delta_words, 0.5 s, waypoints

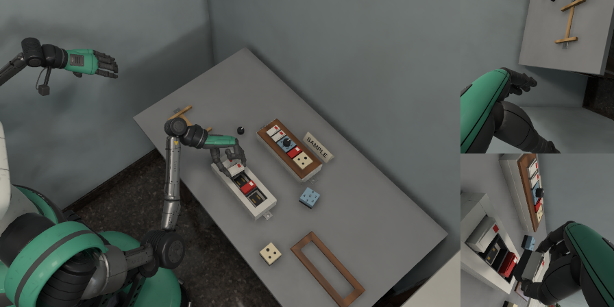R -32 1054 510, 40 66 -63, 84 1 54, 25, tips 16 19 124, 15 73 125, 7 45 63, -10 43 56, -22 42 51. L -477 987 822, 1 91 42, -100 0 1, 96, tips 15 12 123, 21 -106 124, 4 -106 125, -13 -107 122, -28 -104 102. Base. Camera 1169, -4 88 47, 100 5 0

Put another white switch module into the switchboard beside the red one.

R left 18 down 22 away 34 ccw 5 close 15t502522495i503479495m500500500r500500500l500500500 L right 0
